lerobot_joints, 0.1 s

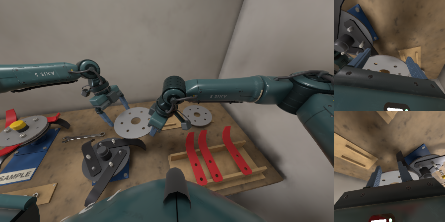R joints 91 16 -94 106 -97 68 21, 401 67 158, 12 31 -94, -94 34 -1, 46. L joints 106 54 -114 96 -64 73 -75, 462 237 160, -10 -30 -95, 94 -33 1, 99. Torso joints 445. Base. Camera 112 5 528, 73 4 -69, 6 -100 0
{"right_j1.pos": 91.0, "right_j2.pos": 16.4, "right_j3.pos": -93.9, "right_j4.pos": 105.7, "right_j5.pos": -97.1, "right_j6.pos": 68.1, "right_j7.pos": 20.8, "right_grip.pos": 42, "left_j1.pos": 105.7, "left_j2.pos": 54.1, "left_j3.pos": -113.7, "left_j4.pos": 95.9, "left_j5.pos": -63.8, "left_j6.pos": 72.5, "left_j7.pos": -74.9, "left_grip.pos": 90, "t1.pos": 444.7, "forward.pos": 0.0, "left.pos": 0.0, "turn_left.pos": 0.0}

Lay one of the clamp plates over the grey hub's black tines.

{"right_j1.pos": 91.4, "right_j2.pos": 10.7, "right_j3.pos": -93.5, "right_j4.pos": 108.4, "right_j5.pos": -99.8, "right_j6.pos": 68.4, "right_j7.pos": 29.2, "right_grip.pos": 41, "left_j1.pos": 107.5, "left_j2.pos": 63.0, "left_j3.pos": -113.9, "left_j4.pos": 103.7, "left_j5.pos": -65.0, "left_j6.pos": 74.5, "left_j7.pos": -75.1, "left_grip.pos": 89, "t1.pos": 444.9, "forward.pos": -0.1, "left.pos": 0.1, "turn_left.pos": 0.0}
